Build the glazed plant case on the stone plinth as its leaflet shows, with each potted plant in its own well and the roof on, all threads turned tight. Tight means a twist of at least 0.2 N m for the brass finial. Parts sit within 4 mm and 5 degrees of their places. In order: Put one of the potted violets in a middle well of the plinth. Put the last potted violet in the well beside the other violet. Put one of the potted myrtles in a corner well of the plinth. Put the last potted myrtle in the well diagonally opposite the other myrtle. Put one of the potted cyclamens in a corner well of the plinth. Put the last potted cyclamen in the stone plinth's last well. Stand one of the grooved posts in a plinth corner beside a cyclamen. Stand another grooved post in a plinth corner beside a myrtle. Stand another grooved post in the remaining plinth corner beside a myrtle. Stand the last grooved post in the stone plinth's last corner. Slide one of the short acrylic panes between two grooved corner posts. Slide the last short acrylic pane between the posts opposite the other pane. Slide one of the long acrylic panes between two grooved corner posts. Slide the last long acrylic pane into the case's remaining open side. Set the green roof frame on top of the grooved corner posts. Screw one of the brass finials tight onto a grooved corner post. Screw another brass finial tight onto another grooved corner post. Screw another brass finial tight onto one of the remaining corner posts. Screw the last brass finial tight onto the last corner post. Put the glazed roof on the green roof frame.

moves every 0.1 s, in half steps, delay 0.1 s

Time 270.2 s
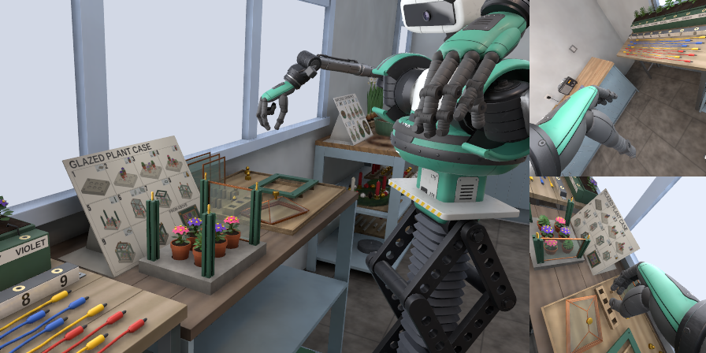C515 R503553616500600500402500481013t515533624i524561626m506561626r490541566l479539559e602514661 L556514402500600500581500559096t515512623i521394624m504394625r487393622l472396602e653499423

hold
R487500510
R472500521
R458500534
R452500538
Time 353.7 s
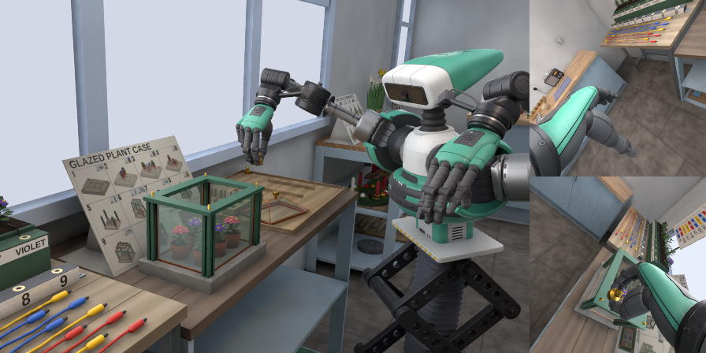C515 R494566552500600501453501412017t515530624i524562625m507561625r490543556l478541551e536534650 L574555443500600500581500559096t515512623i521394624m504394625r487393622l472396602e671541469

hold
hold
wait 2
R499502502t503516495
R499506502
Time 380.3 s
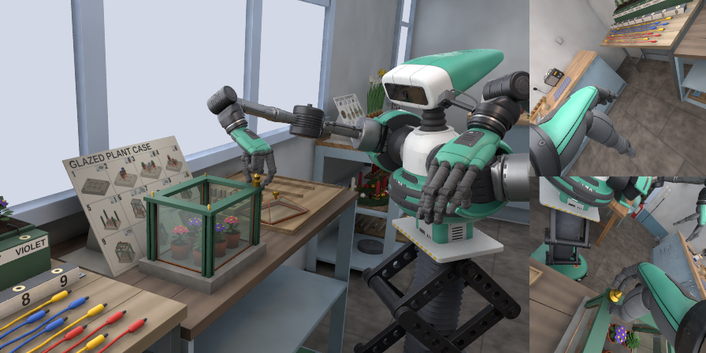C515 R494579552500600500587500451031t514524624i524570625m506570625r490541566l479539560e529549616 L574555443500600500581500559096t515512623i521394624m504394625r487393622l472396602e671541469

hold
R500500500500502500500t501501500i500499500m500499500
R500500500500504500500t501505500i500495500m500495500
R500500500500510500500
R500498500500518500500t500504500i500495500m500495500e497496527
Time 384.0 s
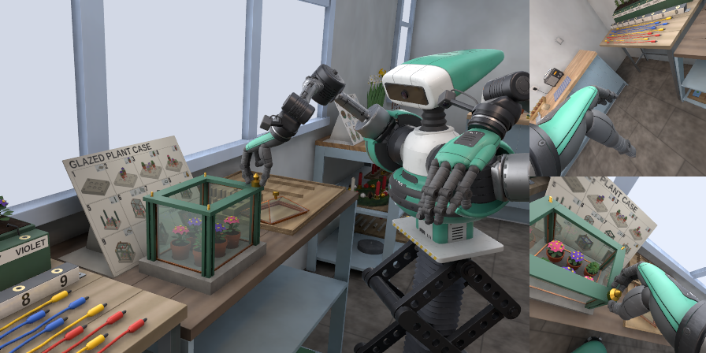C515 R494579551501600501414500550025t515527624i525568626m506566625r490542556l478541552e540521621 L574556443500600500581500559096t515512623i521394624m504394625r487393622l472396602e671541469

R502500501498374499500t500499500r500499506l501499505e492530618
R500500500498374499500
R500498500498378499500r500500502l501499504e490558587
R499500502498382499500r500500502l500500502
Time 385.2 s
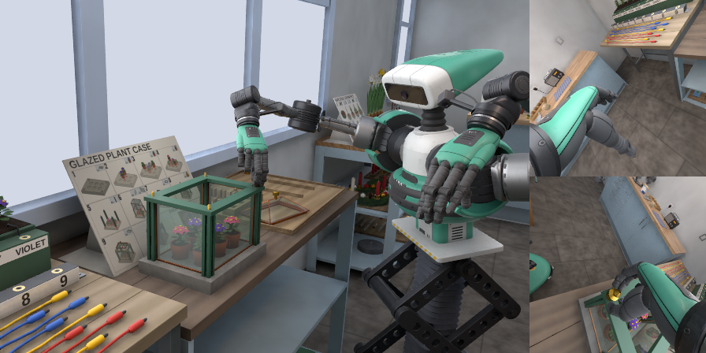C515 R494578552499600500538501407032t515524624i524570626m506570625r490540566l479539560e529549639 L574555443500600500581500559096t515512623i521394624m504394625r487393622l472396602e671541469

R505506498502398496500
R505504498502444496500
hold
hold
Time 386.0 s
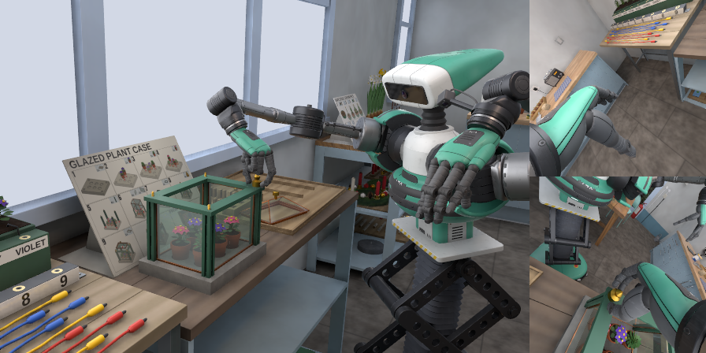C515 R494579552501600500587499451032t515524624i524570626m506570625r490540566l479539560e529549616 L574555443500600500581500559096t515512623i521394624m504394625r487393622l472396602e671541469

R500498500500504500500
R499498502500510500500t500505500i500494500m500495500
R502500501500520500500t500505500i500496500m500495500e494498530
R502500501500536500500t500503499i500497499m500499499
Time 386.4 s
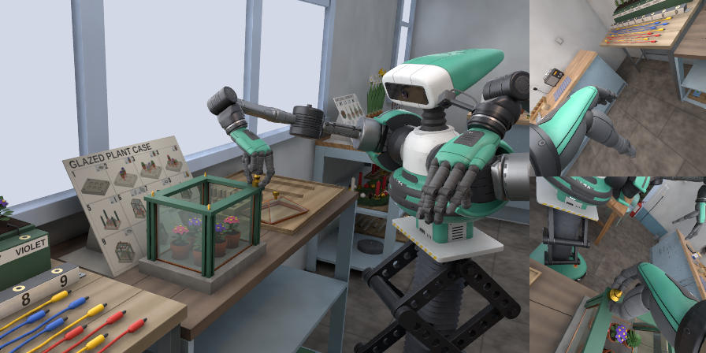C515 R494579552500600500586500449022t515528625i524565626m506565625r490540566l479539560e529550617 L574555443500600500581500559096t515512623i521394624m504394625r487393622l472396602e671541469

R499500502499554502500t501508497i499495498m500498498r500500498l500500498
R499498502499582502500t502514496i499493498m500496498r500500497l501500497e497500601
R499498502499606502500t502517495i498492498m500493498r500500497
R501498503498618499500t503517495i498490497m500493498r500500497l501501497e520480619
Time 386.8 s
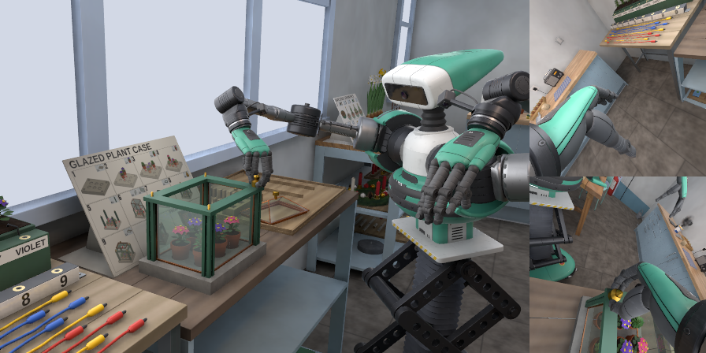C515 R494579551500600501562501421018t515530624i524563625m506564624r490540564l479539558e528550630 L574555443500600500581500559096t515512623i521394624m504394625r487393622l472396602e671541469

R502498501497620501500m500492497r500500497
R502498501497618501500m500493497r500500497l500500498
R501498498497614501500r500501497l500500498e530446547
R500498500497612501500t503517494l500500498
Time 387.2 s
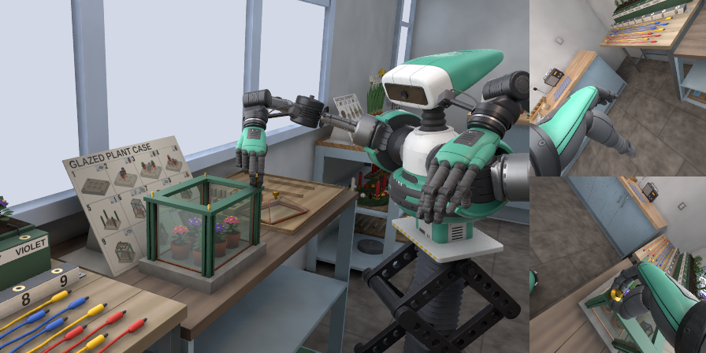C515 R494579552500600501486501401017t515531624i524563625m506563624r490540560l479540555e532544650 L574555443500600500581500559096t515512623i521394624m504394625r487393622l472396602e671541469

R500498500499610502500e524426488
R501498498501612503500r500501498l500501498
R501498498502618501500
R499498497502622501500e509442415
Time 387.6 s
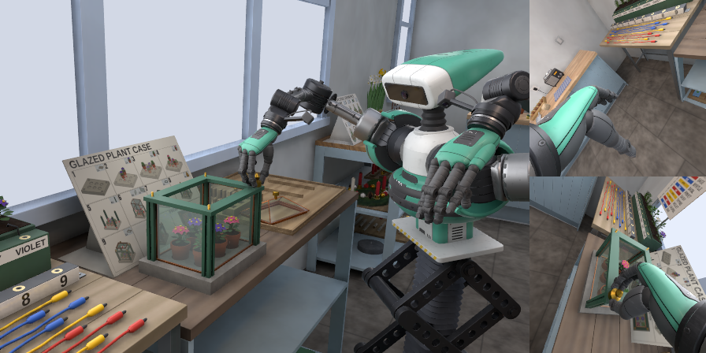C515 R494580552501600500421501439017t515531624i524563625m506563624r490541558l479540552e537531650 L574555443500600500581500559096t515512623i521394624m504394625r487393622l472396602e671541469

R498498499501622503500r499501499l500501499
R498496499501622503500e508466386
R500496500502622501500
R500496500503622499500e508500378
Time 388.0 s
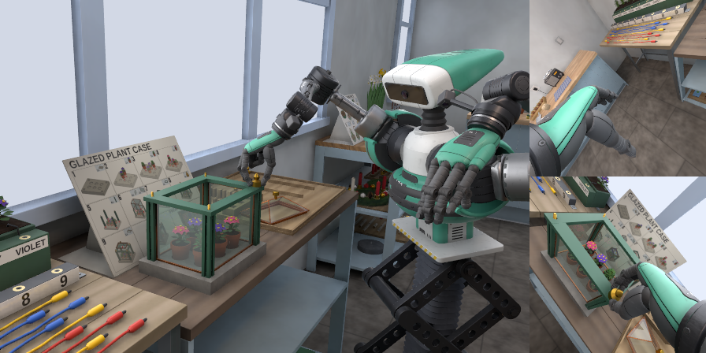C515 R494580552501600499401501517017t515531624i524563625m506563624r490542556l478542551e539522632 L574555443500600500581500559096t515512623i521394624m504394625r487393622l472396602e671541469

R500496500503622499500
R503496499504594502500
R503498499502548501500
hold
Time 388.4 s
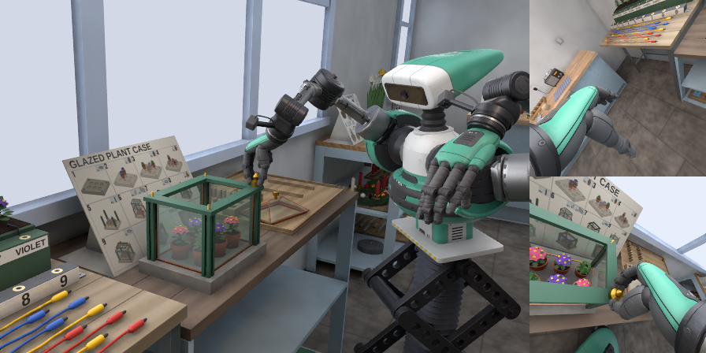C515 R494580552500600500442500582017t515531624i524563625m506563624r490542556l478542551e539524611 L574555443500600500581500559096t515512623i521394624m504394625r487393622l472396602e671541469

Rt503511497i499493498m500496499r500501499
hold
Rr500501500
hold
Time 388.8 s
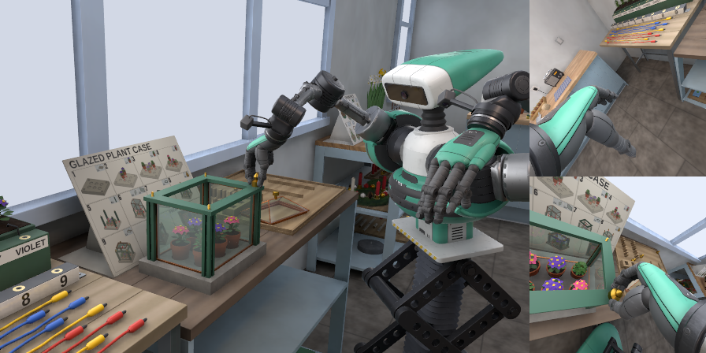C515 R494580552500600500447500585018t515531624i524563625m506563625r490543555l478542551e539525609 L574555443500600500581500559096t515512623i521394624m504394625r487393622l472396602e671541469

R502496501
hold
hold
hold
R500496500t502508498i499495498m500497499
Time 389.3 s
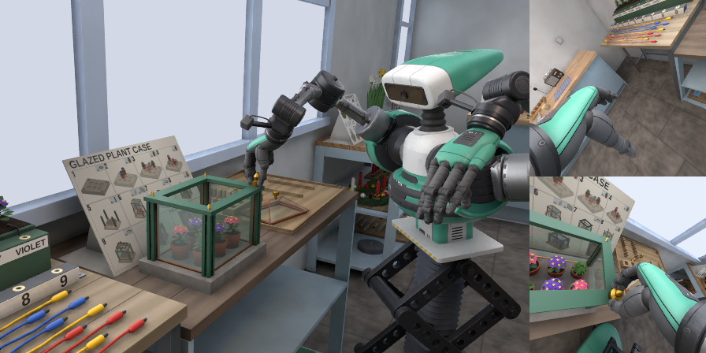C515 R494580552500600500447500585018t516530624i524563625m506563625r490543556l478542551e539525610 L574555443500600500581500559096t515512623i521394624m504394625r487393622l472396602e671541469

R500496500500494500500t501502500i500499500m500499500
R500494500500482500500t500499500i500501500m500501500
R501492503500464500500t500499500i500501500m500502500e502482531
R499494502500428500500t500499500i500502500m500502500e501476561
R499496502500396500500t500498500i500503500m500502500
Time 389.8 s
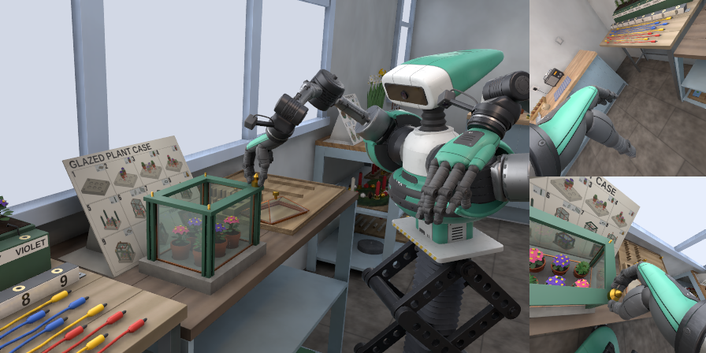C515 R494579552500600500437500578022t516528624i525565626m506565625r490543556l478542551e539523612 L574555443500600500581500559096t515512623i521394624m504394625r487393622l472396602e671541469

R502498501500378500500t500496500i500506500m500505500r500499502l500499501e494494614
R501498503500374500500t499496500i499504500r500498503l500498504
R502498501500374500500r500498507l501497504e494528619
R500502500499374497500l501499505
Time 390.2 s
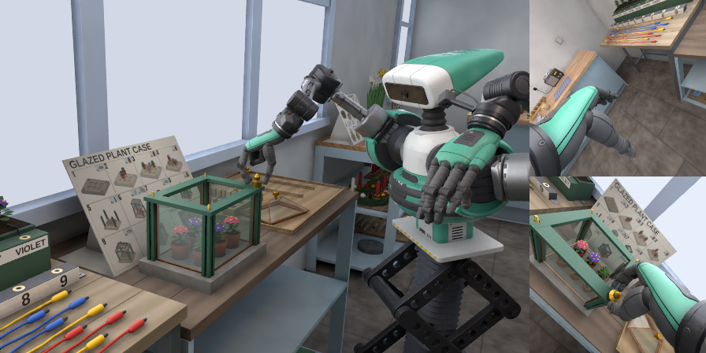C515 R494578552500600501401500511030t515525624i525570626m506570625r490542558l478541552e539522633 L574555443500600500581500559096t515512623i521394624m504394625r487393622l472396602e671541469

R500502500499378497500r500500503e490558587
R499500502498382499500r500500502l500500503
R499500502497386501500r500500502
R497500501498388499500r500500502l500500502
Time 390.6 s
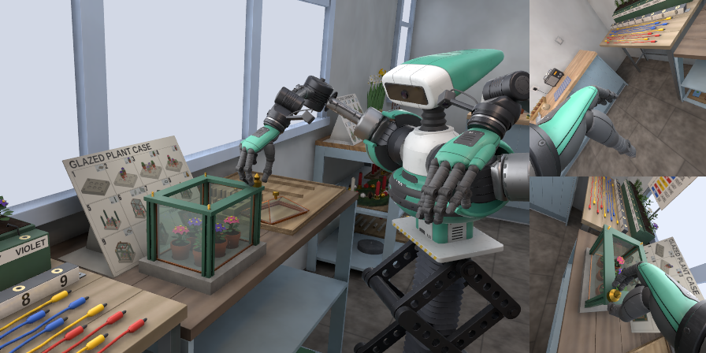C515 R495578552500600502425501433032t515524624i524570626m506571625r490541563l478539557e537532650 L574555443500600500581500559096t515512623i521394624m504394625r487393622l472396602e671541469

R498502499499388497500l501500501
R498502499499384497500r500499501l501500501
R500502500499380497500
R501500498499376497500e474532402
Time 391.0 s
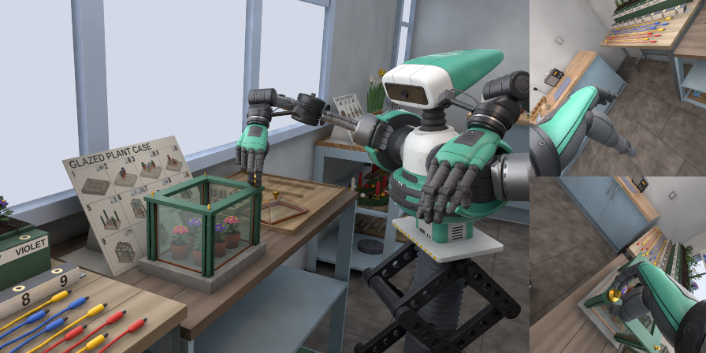C515 R494578552499600501494501400032t515524624i524570626m506571625r490541565l479539559e532545649 L574555443500600500581500559096t515512623i521394624m504394625r487393622l472396602e671541469

R501502498499374497500
R501506498501372498500
R503508499501394498500
R505504498501440498500
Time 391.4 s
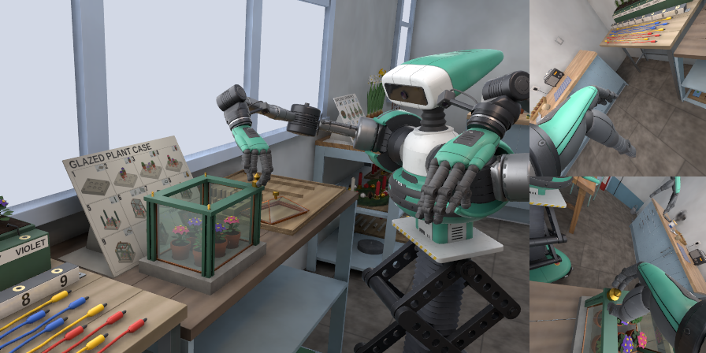C515 R494579552499600500571500430032t515523624i524570626m506571625r490540566l479539560e528550626 L574555443500600500581500559096t515512623i521394624m504394625r487393622l472396602e671541469

R504500500503480499500
hold
hold
hold
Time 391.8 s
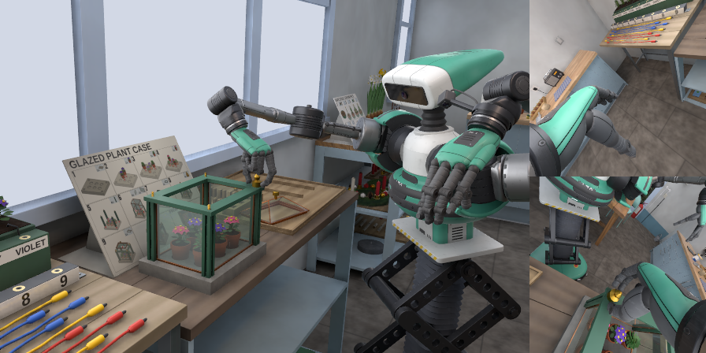C515 R494579552500600500587500451032t515524624i524570626m506571625r490540566l479539560e529550616 L574555443500600500581500559096t515512623i521394624m504394625r487393622l472396602e671541469

hold
R500500500
hold
R499502502
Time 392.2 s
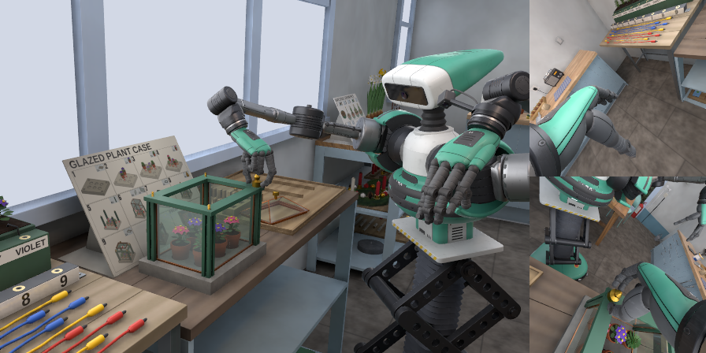C515 R494579552500600500587500451032t515524624i524570626m506571625r490540566l479539560e529550616 L574555443500600500581500559096t515512623i521394624m504394625r487393622l472396602e671541469

hold
hold
hold
R500498500500502500500t500505500i500494500m500495500
R500498500500504500500
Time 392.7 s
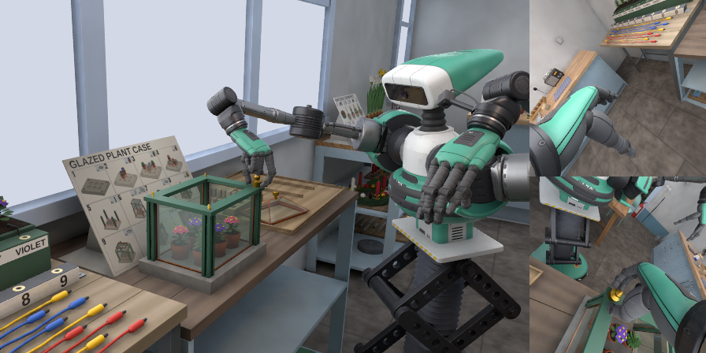C515 R494579552500600500587500451031t515524624i524570626m506570625r490540566l479539560e529550616 L574555443500600500581500559096t515512623i521394624m504394625r487393622l472396602e671541469

R500498500500510500500t500505500i500494500m500495500e500494515
R500498500500520500500t500504500i500496500m500495500
R500498500500536500500t500500499i500498500m500499500
R502500501500554500500t501506499i499496499m500498499r500500499l500500499
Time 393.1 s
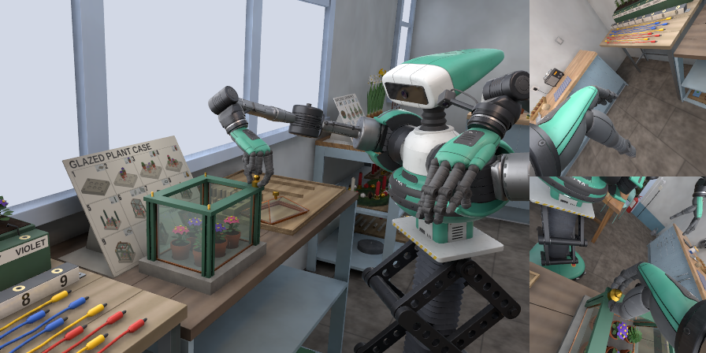C515 R494579552500600501582500443021t515528625i524563626m506564626r490540566l479539560e529549618 L574555443500600500581500559096t515512623i521394624m504394625r487393622l472396602e671541469

R499500502499582502500t501512497i499494498m500496498r500500497l500500497e497504605
R499500502497606501500t502516495i499493497m500493497l501500497
R501498503497618501500t502516495i499493498m499492497r500500497e519482621
R502498501498620499500t502517494i498492497m499491496r500500497l501501497
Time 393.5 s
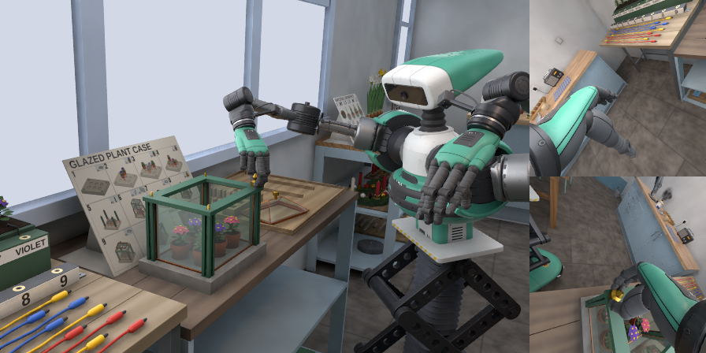C515 R494579552500600501535501406017t515531624i524561625m506564625r490540563l479539557e528550637 L574555443500600500581500559096t515512623i521394624m504394625r487393622l472396602e671541469

R502498501497618501500
R501498498497614501500t502518494i499491497m500490496r500500497l500500498e532440548
R501498498499610502500r500501497l500500498
R500498500500610500500
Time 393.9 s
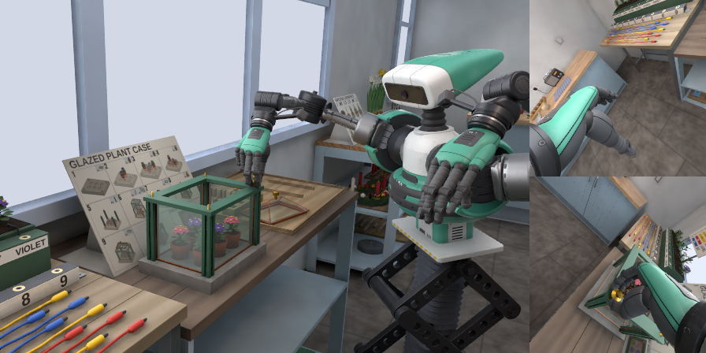C515 R494580552500600501458501409017t515531624i524561625m506564625r490540560l479540554e534542652 L574555443500600500581500559096t515512623i521394624m504394625r487393622l472396602e671541469

R501498498500614500500
R500498500499618502500r500501498l500501499e512436440
R500498500501620503500
R500496500502622501500e508450397
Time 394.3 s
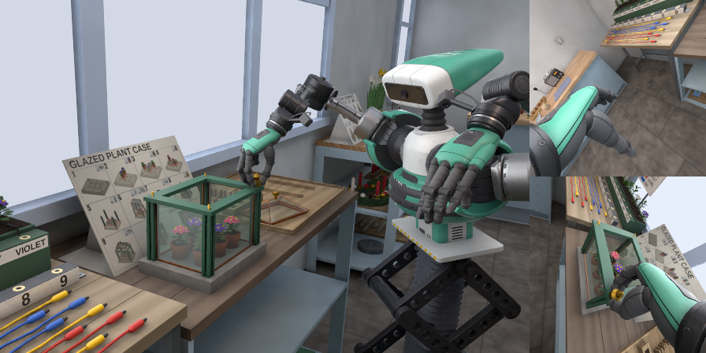C515 R494580552501600500406501466016t515531624i524560625m506564625r490541557l479540552e537529647 L574555443500600500581500559096t515512623i521394624m504394625r487393622l472396602e671541469

R498496499502622501500r499501499l500501499
R498498499502622501500
R500498500503622499500e508500378
R503498499503622499500
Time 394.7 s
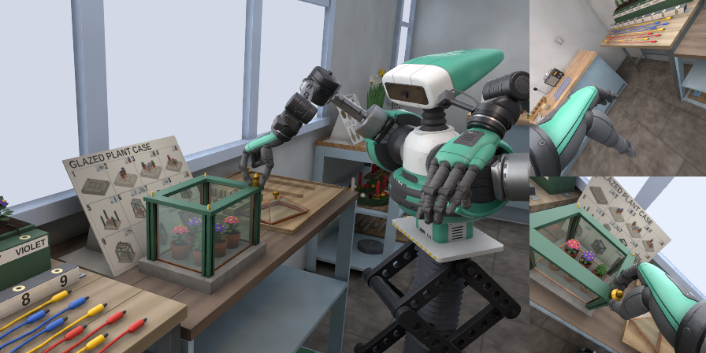C515 R494580552500600499411501546016t515531624i524560625m506564625r490542556l478542551e538523627 L574555443500600500581500559096t515512623i521394624m504394625r487393622l472396602e671541469

R503496499503594499500
R503496499503548499500
R504498502503514499500
hold
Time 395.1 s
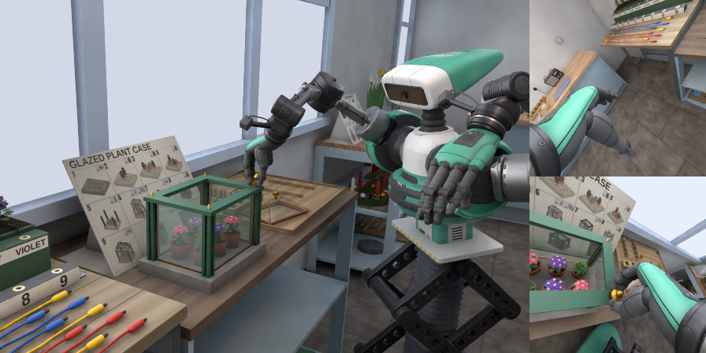C515 R494580552500600500447500585016t515531624i524560625m506564625r490542556l478542551e539526610 L574556443500600500581500559096t515512623i521394624m504394625r487393622l472396602e671541469

hold
hold
hold
R500496500
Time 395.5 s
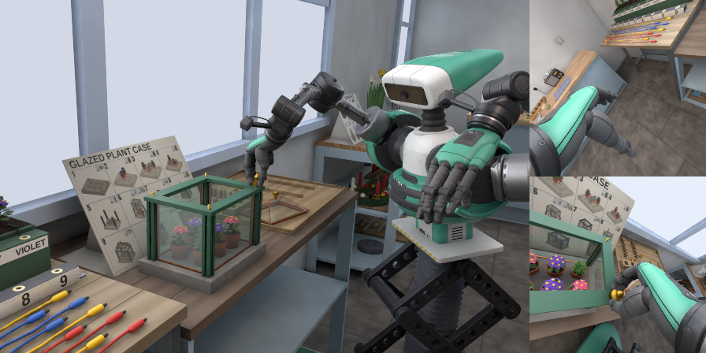C515 R494580552500600501447499585016t515531624i524560625m506564625r490542556l478542551e539526609 L574555443500600500581500559096t515512623i521394624m504394625r487393622l472396602e671541469

R501494503
hold
hold
Rt503517495i498493498r500501500
R500496500500498500500t501508498i499497499m500495498
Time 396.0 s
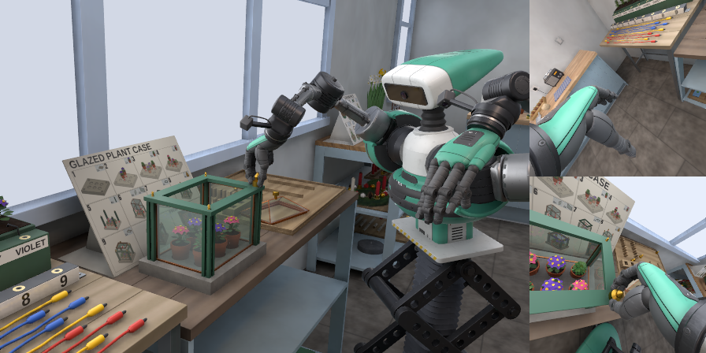C515 R494580552501600501447500585016t515531624i524560625m506564625r490542556l478542551e539526609 L574555443500600500581500559096t515512623i521394624m504394625r487393622l472396602e671541469

R500496500500494500500t499500500i500500499m500500501r500499500
R502494501500482500500t500499500i500501500m500501500r500499500
R502494501500464500500t500499500i500501500m500502500
R499494502498432499500t500499499i500502500m500502499e500476563
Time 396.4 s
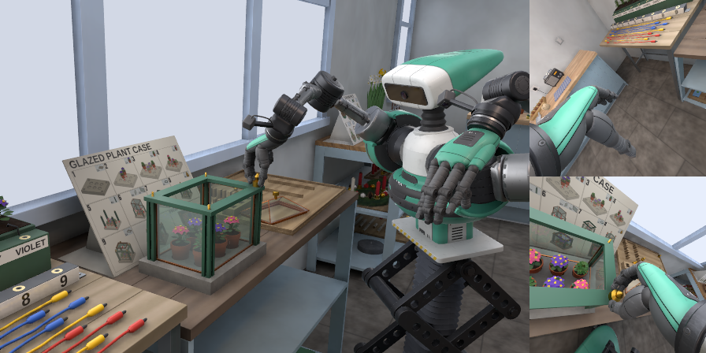C515 R494579552500600501440499580021t515528624i524562625m506566626r490542556l478542551e539525611 L574555443500600500581500559096t515512623i521394624m504394625r487393622l472396602e671541469

R499496502498402499500t500498500i500503500m500503500
R501496503500384500500t500495500i500507500m500504500r500499502l500499501
R502500501500380500500m500502500r500499506l501498505e494510614
R500502500498380499500m500501500l500499504
